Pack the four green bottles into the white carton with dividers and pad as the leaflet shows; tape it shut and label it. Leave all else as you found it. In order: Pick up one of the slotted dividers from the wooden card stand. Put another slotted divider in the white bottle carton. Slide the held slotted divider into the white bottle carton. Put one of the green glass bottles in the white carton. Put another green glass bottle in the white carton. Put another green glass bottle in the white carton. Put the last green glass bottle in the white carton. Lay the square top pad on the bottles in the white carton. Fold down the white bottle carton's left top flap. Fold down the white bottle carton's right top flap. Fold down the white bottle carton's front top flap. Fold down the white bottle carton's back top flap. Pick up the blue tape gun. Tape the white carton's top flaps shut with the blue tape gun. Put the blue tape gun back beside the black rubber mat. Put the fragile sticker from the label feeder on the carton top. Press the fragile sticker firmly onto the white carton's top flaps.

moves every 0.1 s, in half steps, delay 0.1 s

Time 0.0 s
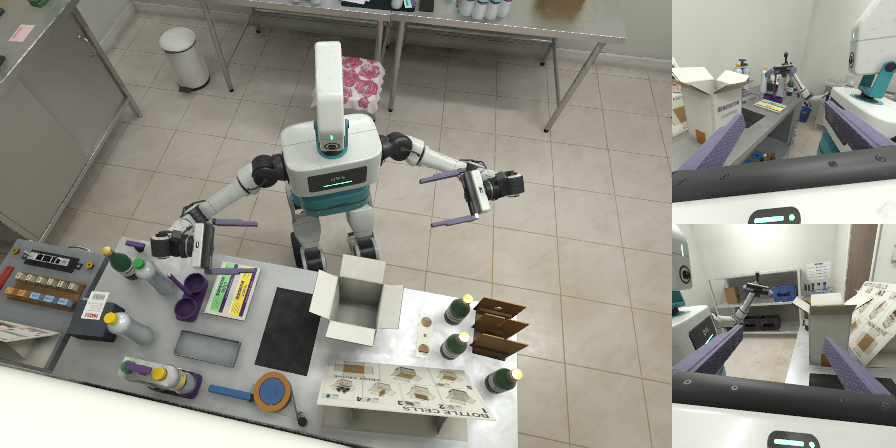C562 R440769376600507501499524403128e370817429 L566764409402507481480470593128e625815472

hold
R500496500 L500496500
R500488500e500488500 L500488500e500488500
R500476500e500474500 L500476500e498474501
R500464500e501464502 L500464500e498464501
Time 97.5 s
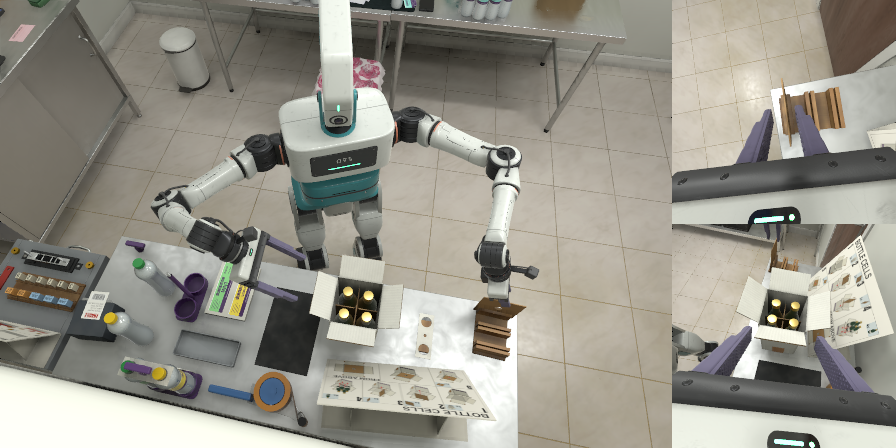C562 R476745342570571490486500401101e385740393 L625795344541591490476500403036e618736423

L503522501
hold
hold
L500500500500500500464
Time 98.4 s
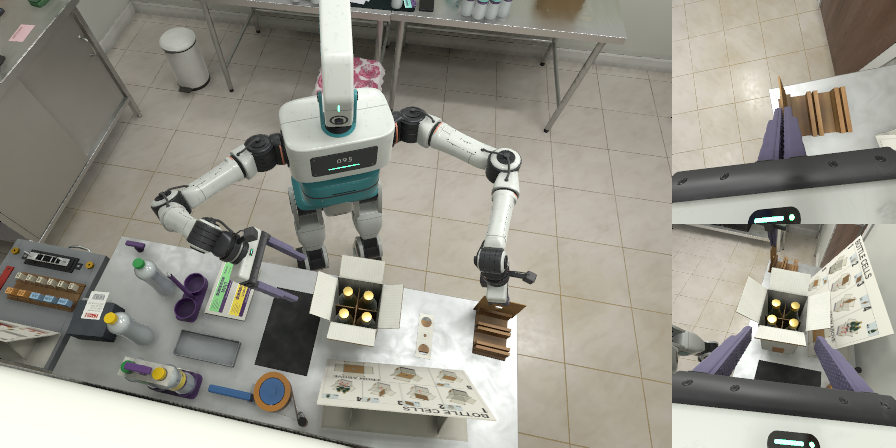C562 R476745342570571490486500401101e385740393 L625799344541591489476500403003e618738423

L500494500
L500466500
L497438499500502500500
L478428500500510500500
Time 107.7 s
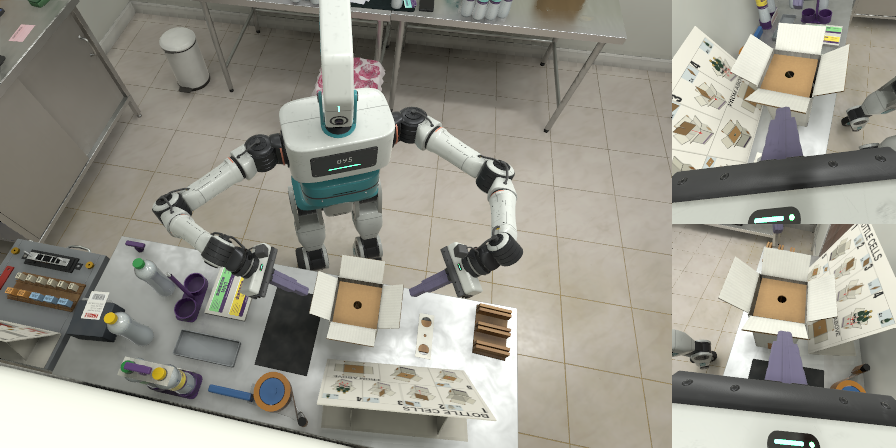C562 R479761339570571488483500401000e383746395 L550761338431571486479500598000e612740416

L502500499
R500500500
hold
hold
R504528499 L496530501
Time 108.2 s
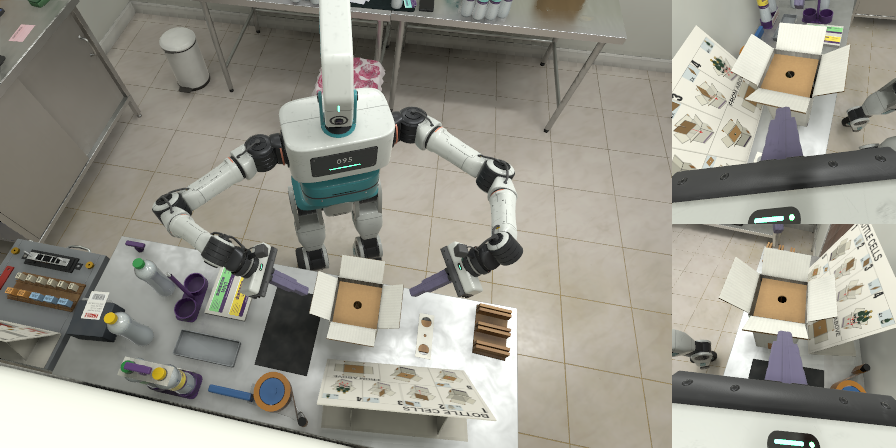C562 R479761339570571488483500401000e383746395 L550761338431571485479500598000e612740416

R509556499 L490558500
R517554496 L483554500
R525534495 L475530502
R533506495 L466504506
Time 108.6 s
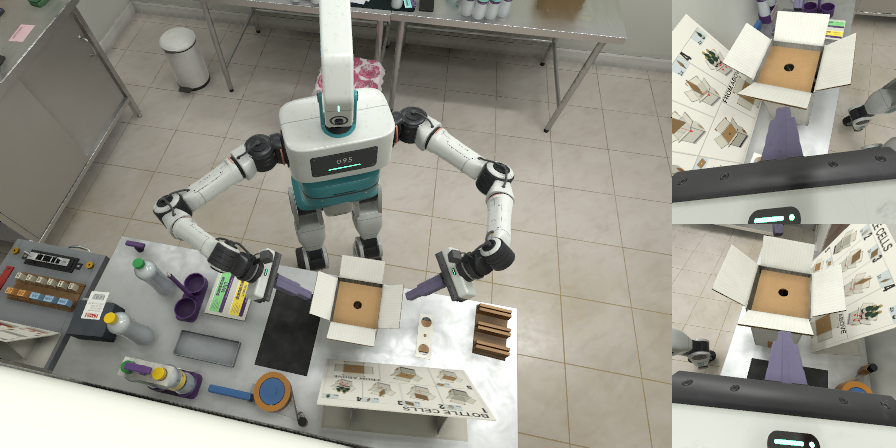C562 R481771339570571488483500401000e383749395 L547771338431571485479500598000e613745417

R549492494 L452490508
R561494490 L441494509
R565506490 L435504510
R565522490 L433520511e487494487
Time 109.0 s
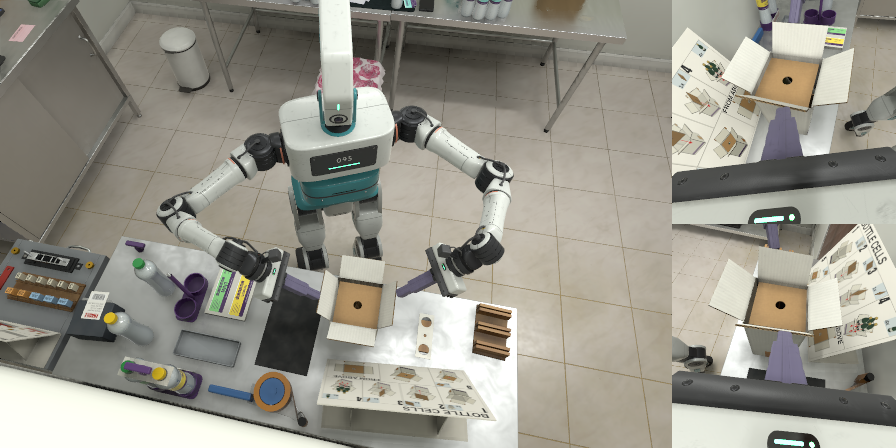C562 R489764337571569486483498402000e389747388 L538765340430569483477501597000e612743416

R563538489 L437534511
R554554490 L448550509
R547536490 L453536505
R528530495 L468532507
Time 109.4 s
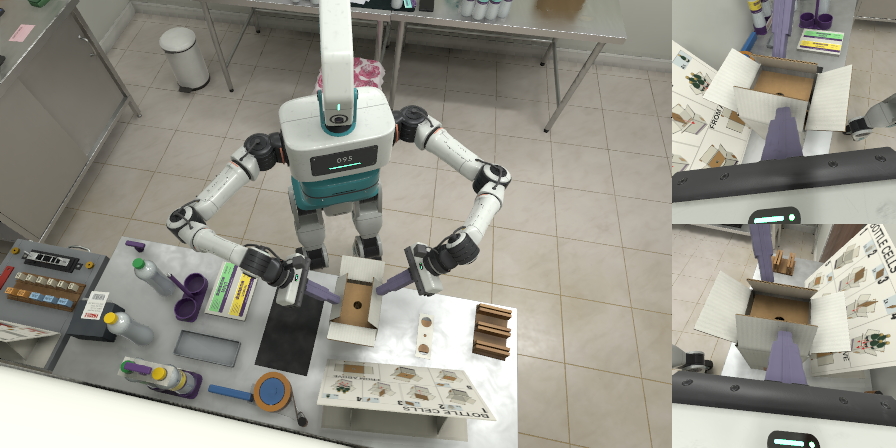C562 R502771335570571488483500401000e397749382 L526771342431570485479499598000e610744414

R519532497 L476532504
R511524498 L473522503
R504512499 L469508504
L468502502
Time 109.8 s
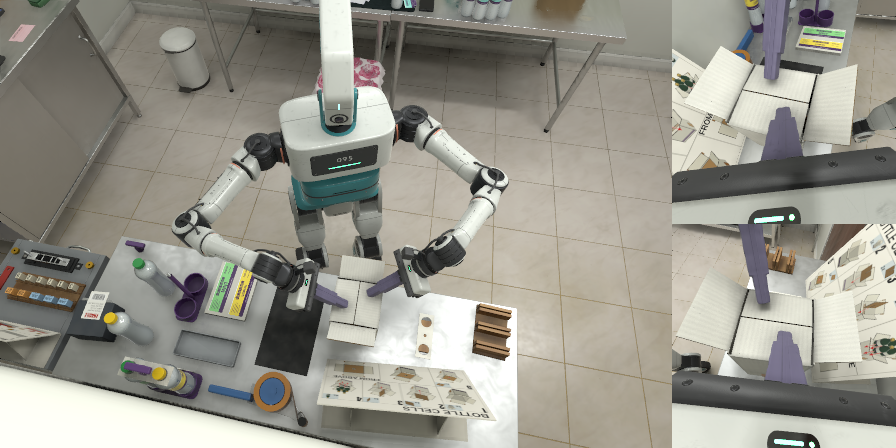C562 R505775334570571488483500401000e398750382 L521775343431571485478500598000e608746413

L468500502
L469500501
R498498501 L472500502
R487460502 L484500501
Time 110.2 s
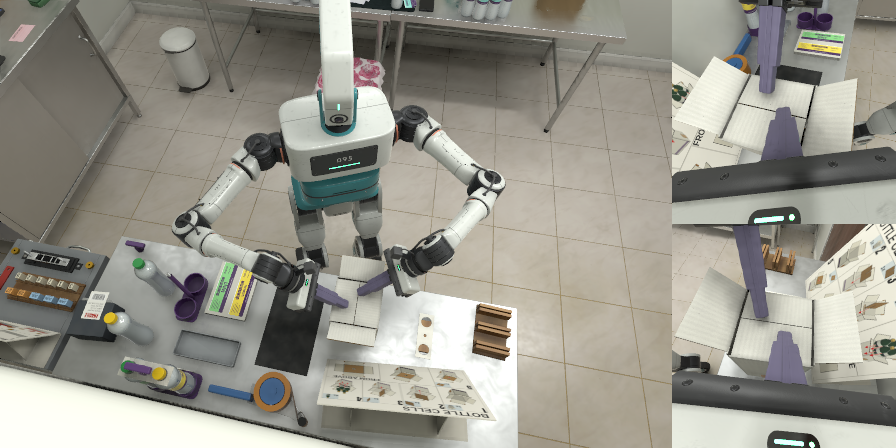C562 R505775334570570488483500401000e398750382 L514775343431571485479500598000e605745410

R477422498
R477426470500502500500
R482452435500504500500
R488478411500506500500
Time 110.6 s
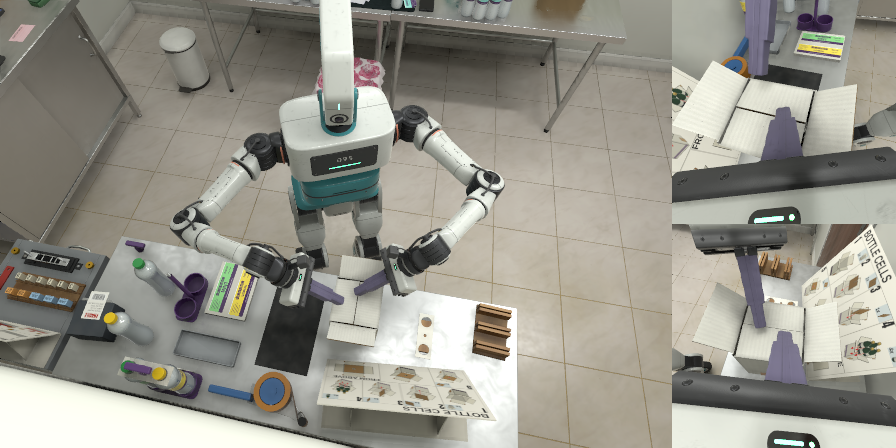C562 R501762330570571487482500402000e401744380 L513775343431571485478500598000e605745410

R492494399500508500500
R493506394500510500500
R495516400500510500500
R498538436
